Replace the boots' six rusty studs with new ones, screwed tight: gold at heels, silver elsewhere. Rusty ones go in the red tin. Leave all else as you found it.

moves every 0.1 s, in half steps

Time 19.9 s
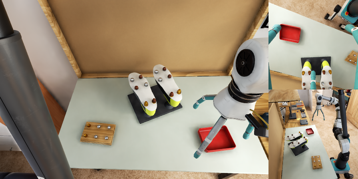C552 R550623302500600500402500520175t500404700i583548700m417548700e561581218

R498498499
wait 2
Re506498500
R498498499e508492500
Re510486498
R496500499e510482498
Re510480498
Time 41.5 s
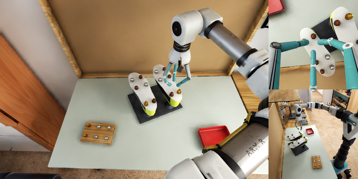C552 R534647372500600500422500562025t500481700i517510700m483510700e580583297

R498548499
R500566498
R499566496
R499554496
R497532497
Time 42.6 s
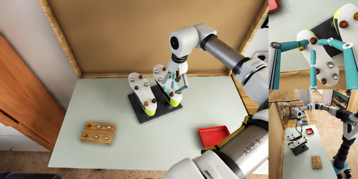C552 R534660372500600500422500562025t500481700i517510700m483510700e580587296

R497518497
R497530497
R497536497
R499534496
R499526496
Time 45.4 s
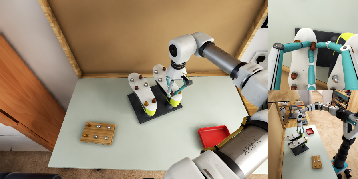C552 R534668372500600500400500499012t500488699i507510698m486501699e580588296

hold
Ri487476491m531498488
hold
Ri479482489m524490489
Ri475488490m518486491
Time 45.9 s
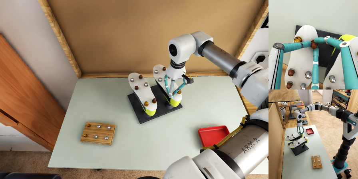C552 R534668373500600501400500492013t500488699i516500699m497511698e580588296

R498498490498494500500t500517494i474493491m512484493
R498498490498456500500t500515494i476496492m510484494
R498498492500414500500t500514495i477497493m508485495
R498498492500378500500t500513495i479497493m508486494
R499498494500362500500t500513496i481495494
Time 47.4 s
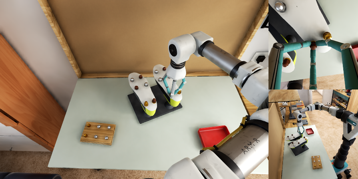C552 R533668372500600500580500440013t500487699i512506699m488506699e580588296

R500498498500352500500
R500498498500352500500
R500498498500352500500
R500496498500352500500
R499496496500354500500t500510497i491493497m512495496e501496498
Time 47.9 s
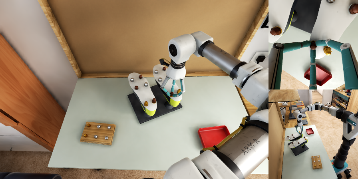C552 R534668372500600500594500534013t500487699i512506699m489506699e580588296

R497498497500354500500t500509497i492494497m510496496
R497498497500354500500
R498498499500352500500m509495496
R500496498500352500500i491494497m509494497
R500496498500360500500
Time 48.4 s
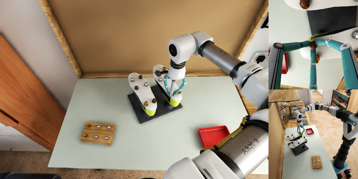C552 R534668372500600500523500597013t500487699i512506700m489506699e580588296

R500496498500396500500
hold
R497498497500474500500
hold
hold
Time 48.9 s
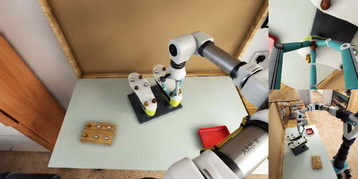C552 R534668372500600500488500599013t500487699i512506700m489506699e580588296

hold
R500498498500504500500t500506498i493496497m507496497
R500498498500510500500t500502499i498499499m503499499
R500498498500522500500t500499500i501500500m499500500
R498496499500540500500t500499500i501501500m499500500
R497496497500576500500t500498500i501501500m498501500e500496500
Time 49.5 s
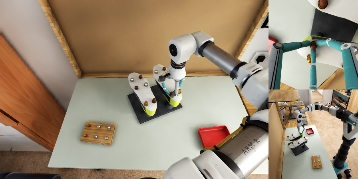C552 R534668372500600500497500600016t500486699i514507700m488507699e580588296

R497496497500610500500t500498500i502501500m498501500
R497496497500636500500t500496500i503502500m496502500
R497498497500648500500
R500498498500652500500
R500498498500654500500
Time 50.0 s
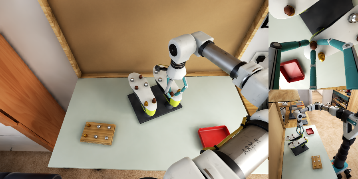C552 R533668372500600500573500568025t500482699i517509700m484509699e580588296

R500496498500654500500e502494500
R497496497500654500500
R498496499500654500500
R498496499500654498500
R500498498500654498500
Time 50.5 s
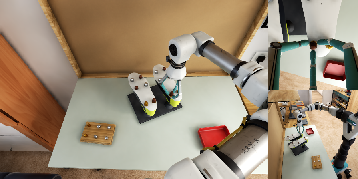C552 R533668372500600500596500472025t500481699i517509700m484509699e580587296

R499498496500654498500t500499500
R499498496500654500500
R499498496500654500500
R498498499500654500500
R498496499500654500500e500496500
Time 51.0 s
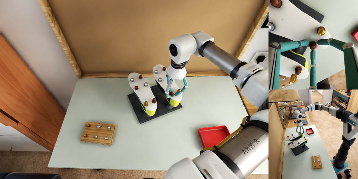C552 R534668372500600500525500403025t500480699i516509700m484509699e580588296

R498496499500654500500
R497496497500654500500
R499498496500654498500
R499498496500654498500
R498498499500654500500
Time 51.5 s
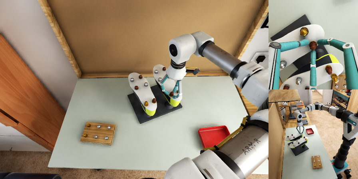C552 R534668372500600500429500429025t500480699i516509700m484509699e580588296

R498496499500654500500
R497496497500654500500e500500500
R499496496500650500500t500503500i497499500m502499500
R497496497500624500500t500505500i495498500m504498500
R498498499500592500500m504498500
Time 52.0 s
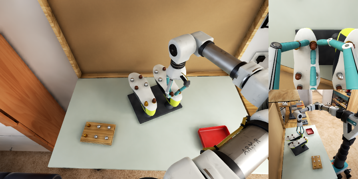C552 R534668372500600500402500522021t500483699i514508700m485508699e580588296

R500498498500558500500t500505500i496497500m504498500
R500498498500532500500t500505500i496497500m504498500
R500496498500510500500t500501500i499499500m504497500
R497498497500486500500t500503499i494497498m504497499
R497498497500444500500t500507497i489494495m509494496
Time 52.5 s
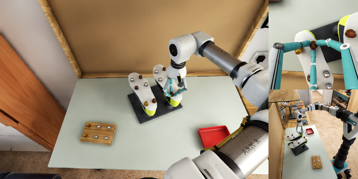C552 R534668372500600500410500544015t500486700i513507700m488507700e580588296

R497498497500402500500t500508497i488494495
R499496496500372500500i490494496m510495496e500498500
R500496498500358500500
R498496499502352500500m511496496
R498496499502350500500i491493497
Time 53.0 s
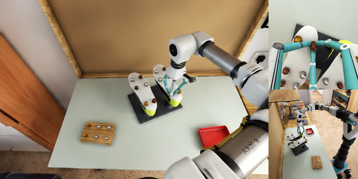C552 R534668372500600500405500468013t500487699i511507699m488506700e580588296

R497496497502350500500
R497496497500350500500e502494500
R497496497500350500500
R497496497500350500500
R499496496500350500500
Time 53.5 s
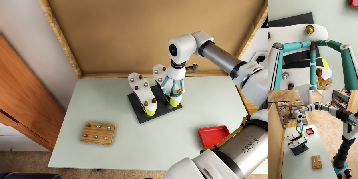C552 R533668372500600500477500403013t500487699i511507700m488506699e580588296

R499496496500350500500
R499496496500350500500
R497496497502348500500t500508497i490492495m512496495
R499496496502348500500t500510497i488492495m513495495
R499496496502350500500t500508498i490492496m512496496e501496498
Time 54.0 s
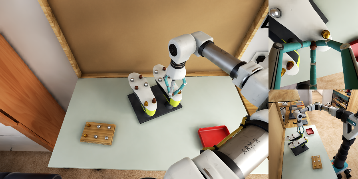C552 R533668372500600500570500429013t500487699i511506700m489506699e580588296

R500496498500350500500t500507498i491494496m510497497
R498496499500350500500
R498496499500350500500
R499496496500350500500
R499496496500350500500
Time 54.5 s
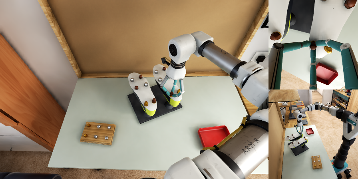C552 R533668372500600500598500521013t500487699i511506699m489507699e580588296

R499496496500350500500
R499496496500350500500
R500496498500348500500e500498500
R500496498500348500500
R498496499500356500500i489494496m509495497
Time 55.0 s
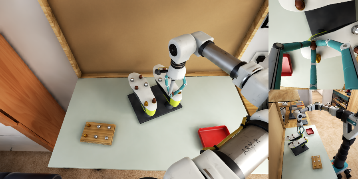C552 R534668372500600500533500594013t500487699i512506699m489507699e580588296

R497496497500394500500
hold
hold
hold
hold
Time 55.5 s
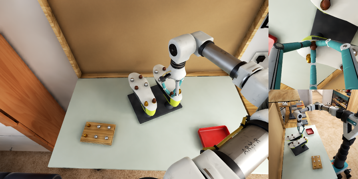C552 R533668372500600500488500599013t500487699i511507699m489507699e580588296

hold
R500496498500504500500t500505498i493494497m508497497
R500496498500510500500t500502499i498498499m503499499
R500496498502522500500t500499500i501500500m499500500
R498496499502540500500t500499500i501501500m499501500
R497496497500574500500t500498500i501501500m498501500
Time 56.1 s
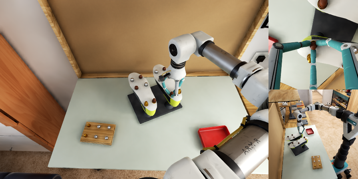C552 R534668372500600500497500600016t500486699i513507700m488508700e580588296

R497496497500610500500t500498500i501502500m498501500e502494500
R497496497500636500500t500496500i503502500m496502500
R500496498500648500500t500497500
R500496498500652500500
R500498498500654500500
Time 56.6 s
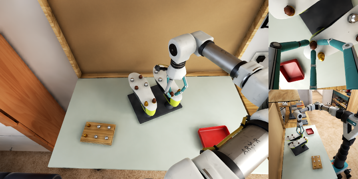C552 R534667372500600500573500568025t500482699i516510700m484510700e580587296

R500498498500654500500
R497498497500654500500t500499500
R497496497500654500500
R499498496500654500500e500498500
R500498498500654500500
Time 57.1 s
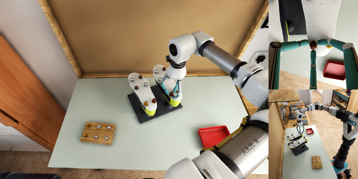C552 R533668372500600500596500472025t500481699i516510700m483510700e580588296

R500496498500654500500
R497498497500654500500
R497498497500654498500
R497498497500654498500
R498496499500654500500
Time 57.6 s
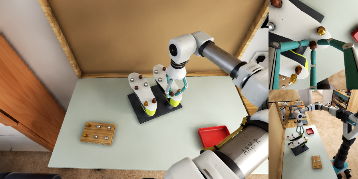C552 R534668372500600500525500403025t500481699i516510700m483510700e580588296

R498496499500654500500e500498500
R500496498500654500500
R500496498500654500500
R497498497500656500500
R497498497500656500500
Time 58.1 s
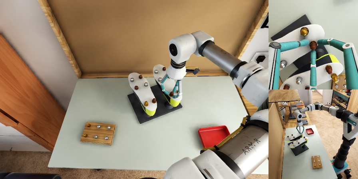C552 R534667372500600500429500430025t500481699i516510700m483510700e580588296

R497498497500654500500e500500500
R498496499500654500500
R498496499500648500500t500502501i497498500m503498500
R500496498500624500500t500504501i495497500m504497500
R499498496500592500500t500505500m504497500
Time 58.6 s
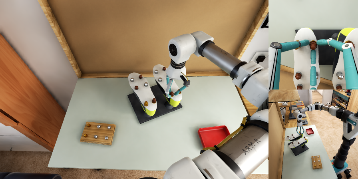C552 R533667372500600500402500522021t500483700i514508700m486508700e580588296

R499498496500558500500t500506500i495497500m505497500
R499498496500534500500t500506500i499499500m505497500
R500496498500510500500t500502500m501500500
R498498499500486500500t500504498i493497497m506496497
R497498497500444500500t500508496i486493495m511493495
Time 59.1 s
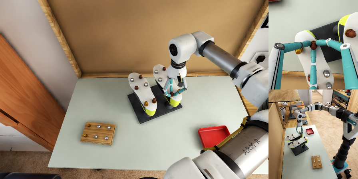C552 R534667372500600500410500545015t500487700i513507700m488508700e580588296

R497498497500402500500e502494500
R497496497500372500500i488493496
R498496499500358500500
R500496498500352500500i490493496m512495496
R500496498502350500500t500509497m513495495
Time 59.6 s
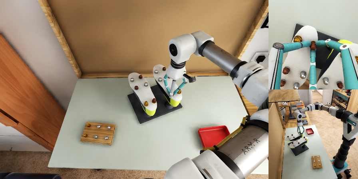C552 R534668372500600500405500469013t500487699i511507700m488506700e580588296

R498496499502350500500i489492495
R497496497502350500500
R497496497500350500500i488492495m513494495
R497496497500348500500e500496500
R497496497500348500500t500510497m514494495
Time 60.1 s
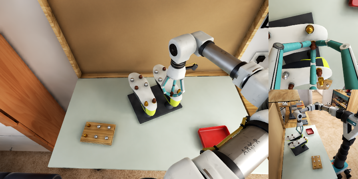C552 R534668372500600500476500403013t500487699i511506700m488506699e580588296

R497496497502348500500i487492495
R499496496502350500500
R499496496500350500500
R499496496500350500500m515494494
R499496496500350500500t500511496i486492494
